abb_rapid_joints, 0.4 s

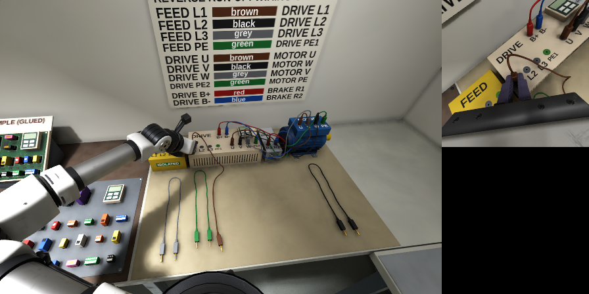R joints -73 95 98 115 102 36 162, 805 49 100, 61 -35 -71, -50 -86 -1, 11. Torso joints 662. Base. Head -6 43. Camera 252 -8 606, 72 -7 -69, -10 -100 0
MoveAbsJ [-73.2,95.3,98.4,114.8,102.2,36.4,161.7], vmax, fine, tool0;
g_MoveTo 11.3;
Set_torso [662.1];
Set_base [0.0,0.0,0.0];
Set_head [-5.7,43.5];

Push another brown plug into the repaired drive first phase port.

MoveAbsJ [-73.2,95.4,98.3,114.7,101.5,36.3,162.5], vmax, fine, tool0;
g_MoveTo 26.3;
